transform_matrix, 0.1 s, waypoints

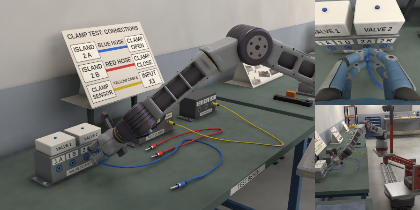R 938 490 70, 74 -13 -66, -18 -98 -1, 0, tips 18 -3 145, 18 6 146, -18 8 147, -18 -10 147. Base. Camera 185 1427 620, 47 -83 -31, -87 -49 1
matrix: 0.648 -0.185 0.739 0.938 -0.127 -0.983 -0.134 0.490 0.751 -0.007 -0.661 0.070; gripper: 0.000; thumb: 0.018 -0.003 0.145; index: 0.018 0.006 0.146; middle: -0.018 0.008 0.147; ring: -0.018 -0.010 0.147
base: 0.000 0.000 0.000

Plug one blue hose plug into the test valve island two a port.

matrix: 0.590 -0.184 0.786 0.946 -0.115 -0.983 -0.143 0.489 0.799 -0.006 -0.601 0.071; thumb: 0.018 0.030 0.120; index: 0.018 -0.042 0.104; middle: -0.018 -0.041 0.104; ring: -0.018 0.039 0.105
